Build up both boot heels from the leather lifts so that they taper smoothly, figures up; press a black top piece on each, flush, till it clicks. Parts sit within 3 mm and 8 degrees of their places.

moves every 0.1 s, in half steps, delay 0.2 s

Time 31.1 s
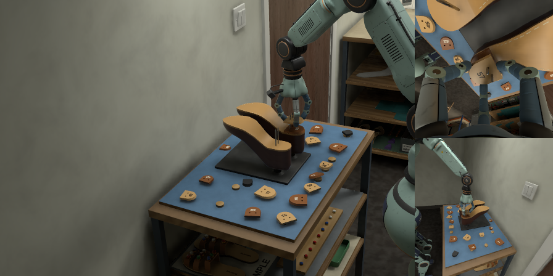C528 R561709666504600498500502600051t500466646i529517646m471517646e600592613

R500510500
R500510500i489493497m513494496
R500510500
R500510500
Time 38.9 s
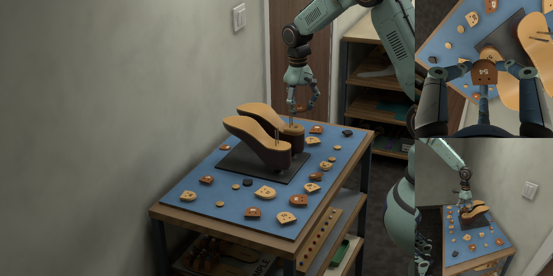C528 R564699668502600498400503504048t500468646i528516646m471516646e605588610

R488502496498438502500
R496506498498464502500
R500510500500486500500
R500508502500496500500
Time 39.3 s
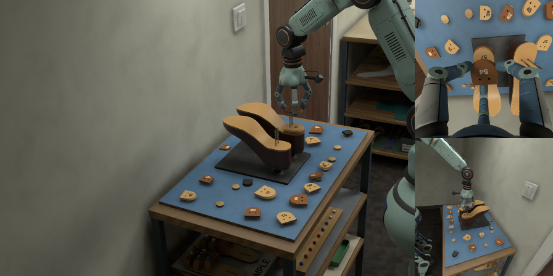C528 R560699667503600497411501454048t500468646i528516646m471516646e603589610

R500504500
R500502500500500500500
hold
hold
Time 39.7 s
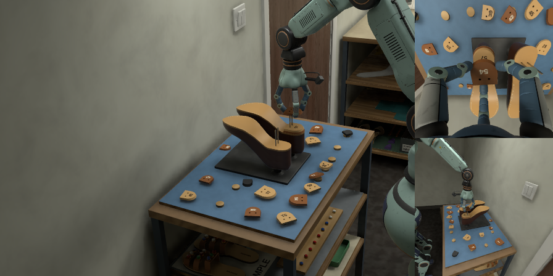C528 R560700667503600497413501451048t500468646i528516646m471516646e602589611

R502500500502504498500
R502504498502514498500
R502506496502516498500
R502508498
R500508500
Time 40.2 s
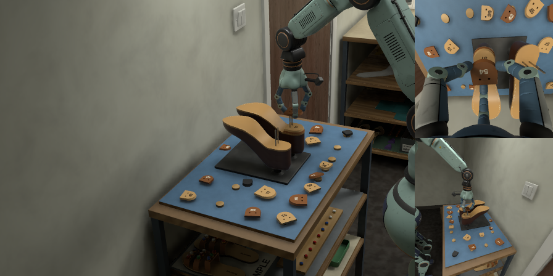C528 R561701667504600498410503456048t500468646i528516646m471516646e602589610

R500506500
R500504500
R500504500
hold
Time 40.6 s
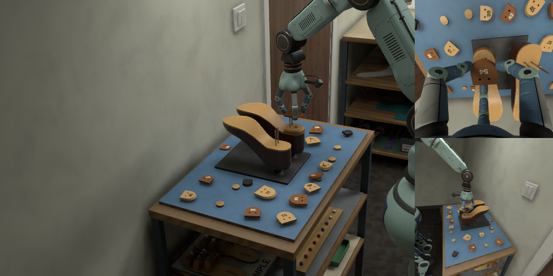C528 R561702666504600498409503458048t500468646i528516646m471516646e601590611

R500504500
R500506500
R500508500
R500508500
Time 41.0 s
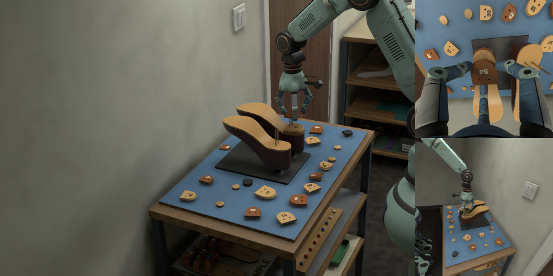C528 R561703667504600498409503458048t500468646i528516646m471516646e601590611

R502510500
R502512500
R500510500
R500510500
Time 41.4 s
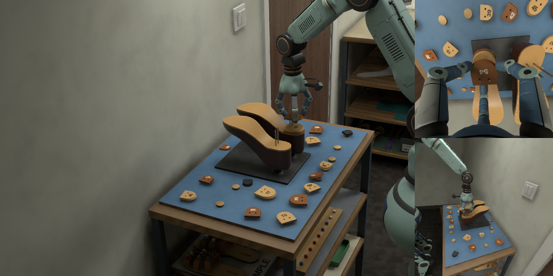C528 R561705667504600498409503458048t500468646i528516646m471516646e601591612

R500510500
R500510500
R500510500
R500510500
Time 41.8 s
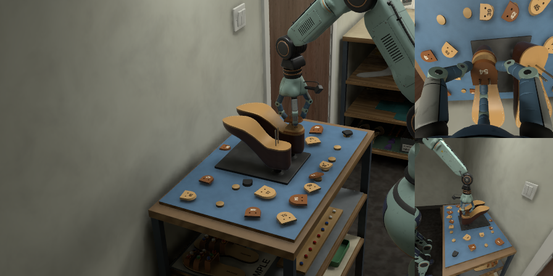C528 R561708667504600498409503458048t500468646i528516646m471516646e600591613

R500510500
R500510500
R500510500m513494496
R500510500
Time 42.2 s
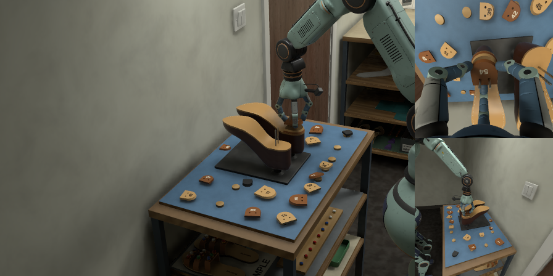C528 R561710667504600498409503458048t500468646i528516646m471516646e599592613

R500510500
R500510500
R500510500
R500508500
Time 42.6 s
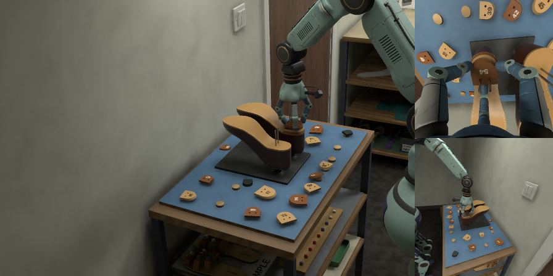C528 R561712667504600498409503458048t500468646i528516646m472517646e599593614

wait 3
Rt500505498i494497498m506496498
Rt500499500i499500500m501500500
Rt500498500i502501500m498501500
Rt500496500i503502500m497502500
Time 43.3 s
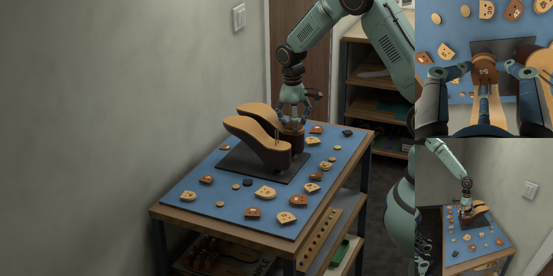C528 R561713667504600498409503458049t500468646i529516646m471517646e598594615

Rt500497500
Rt500497500
R502492500
R502476500i501501500
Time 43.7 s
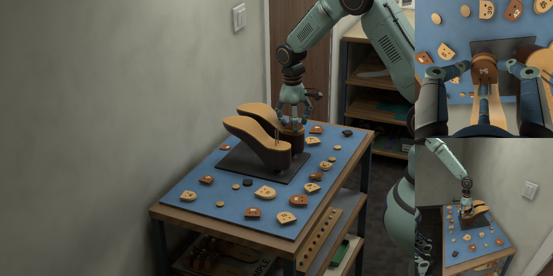C528 R561713667504600498409503458056t500464646i531518646m469519646e598594615

R510462514500496500500t500492500i507504500m493503500
R523460535500492502500
R542478563500484502500
R560508586500476502500
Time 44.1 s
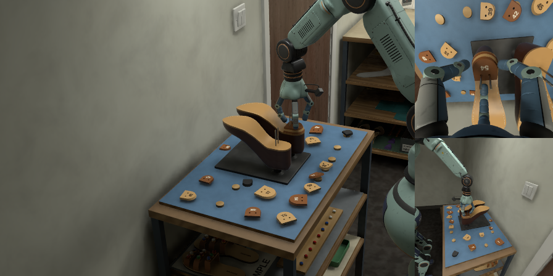C528 R562709667504600498410503457061t500461646i533519646m467520646e600592614

R565544596500474504500
R559576588502476504500
R544598565502484502500
R527614537502490500500i500500501
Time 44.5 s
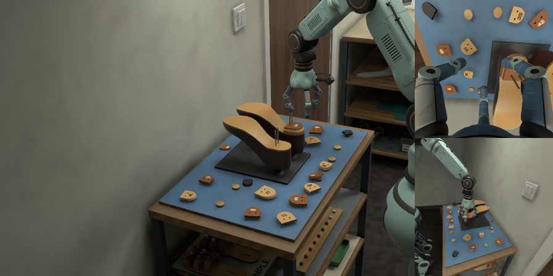C528 R573710684502600498417500444072t500455646i538522646m462522646e604596623

R513604518
R504570506
R500534500
R498512498
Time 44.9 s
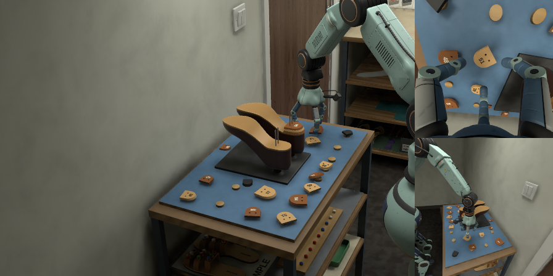C528 R580732694501600499423500436073t500455646i539522647m462522646e603609636

hold
R500500498
hold
R500506498
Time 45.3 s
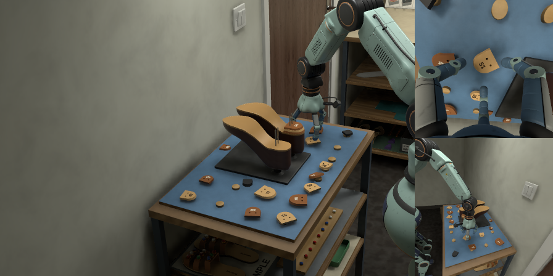C528 R580736694501600499423500437073t500455646i538522647m462522646e602612638

R502514496500502500500
R502522494
R500528496
R500528500
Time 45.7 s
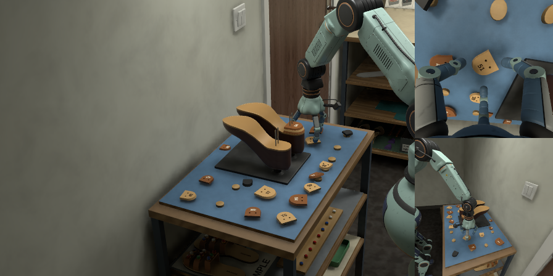C528 R580739693501600499422500437073t500455646i538522647m462522646e602613638

R500520500
R500510500t500512501i489494500m510494501
hold
R500502500t500512500i489494500m510494500
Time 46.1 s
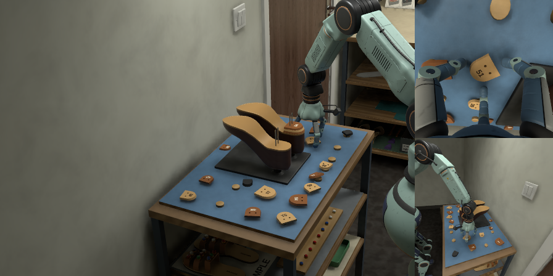C528 R580743693501600499422500437067t500458647i536521647m463521647e601616640

Rt500504499i495497499m505498499
Rt500508498i490494497m509495497
Rt500511496i486492494m514492495
Rt500512496i485492494m514492495
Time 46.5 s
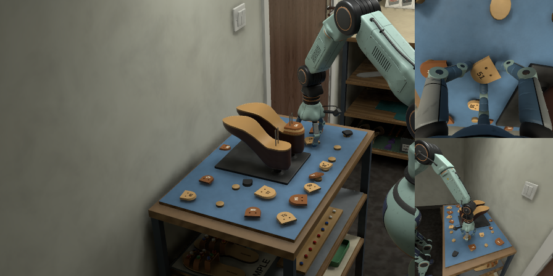C528 R580743693501600499422501437048t500468647i527516647m472516647e601616640

Ri486492495
hold
hold
R500492500
R500480500
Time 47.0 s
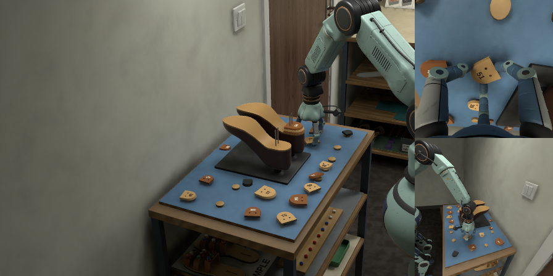C528 R580743693501600499422501437045t500470646i526516646m473515646e601616640

R500450500500506500500
R498410498500514500500
R496382492500532500500
R492374486500558500500
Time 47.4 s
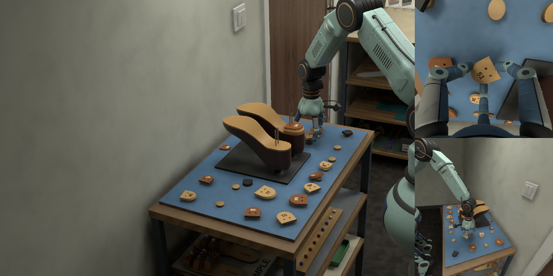C528 R580736693501600499420501440045t500470646i526516646m473515646e602612638

R483374478498576500500
R475376469498584498500
R469400459498586498500
R465438455500588498500
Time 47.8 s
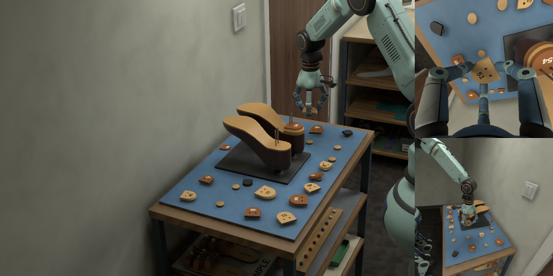C528 R577708689501600499402501481045t500470646i526516646m473515646e606598626

R463468453500590498500i487491495
R463490453500588498500
R463498451500590498500
R465500453500590498500
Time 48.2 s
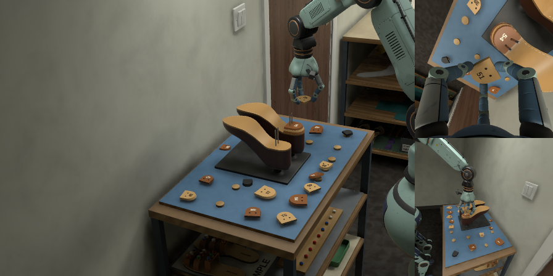C528 R570696680502600499411503545045t500470646i526515646m473515646e606590616

R469500459500588500500
R473502465500590498500
R479502475500582498500
R486502484502566498500
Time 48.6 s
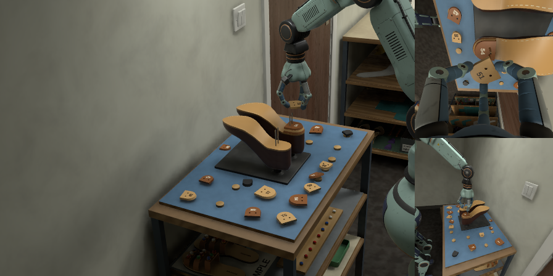C528 R562696669504600498465503594045t500469646i526515646m473515646e603588610

R494508490502546500500
R498520496500522500500
R500524500498508500500
R500516502
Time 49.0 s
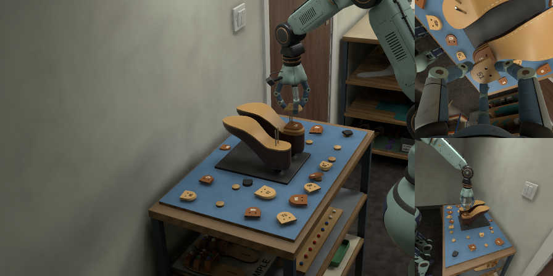C528 R560698667504600498499502600045t500469646i526515646m473515646e603588609

R500506500
hold
hold
hold
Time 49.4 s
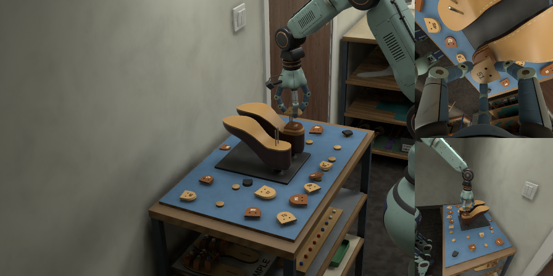C528 R560701667504600497501503600045t500469646i526515646m473515646e602590611

R500502502
R500504502498502502500
R502508502496502502500
R502508502
R500508502
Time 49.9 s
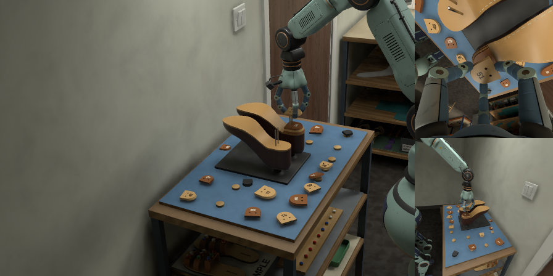C528 R560701667503600496502504600045t500469646i526515646m473515646e602590611

R500506500
R500504500
R500504500
R500504500
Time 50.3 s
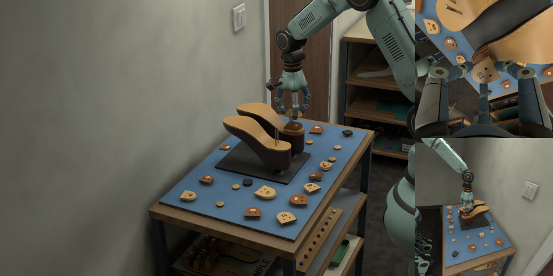C528 R560703667503600495502505600045t500469646i526515646m473515646e601591612

R500504500
R500506500
R500508500
R500510500
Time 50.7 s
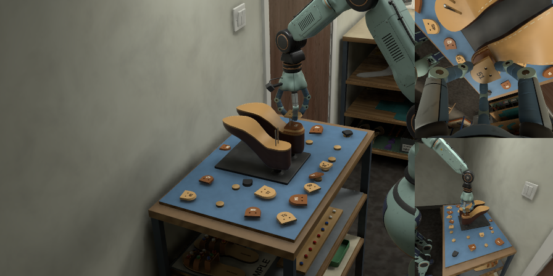C528 R560703667503600495502505600045t500469646i526515646m473515646e601591612

R500512500
R500512500
R500510500
R500510500
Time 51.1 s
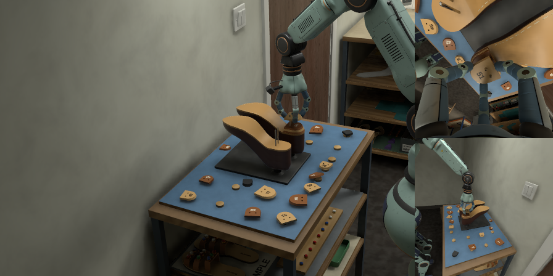C528 R560706667503600495502505600045t500469646i526515646m473515646e600592613

R500512500
R500512500
R500512500
R500510500
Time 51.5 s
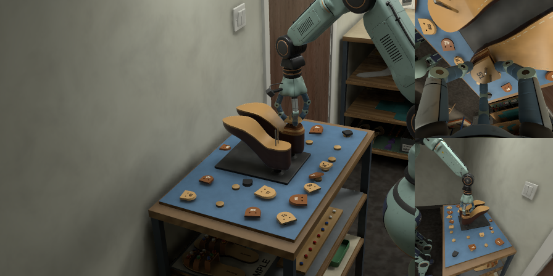C528 R560709667503600495502505600045t500469646i526515646m473515646e599593614

R500510500
R500510500
R500512500
R500510500
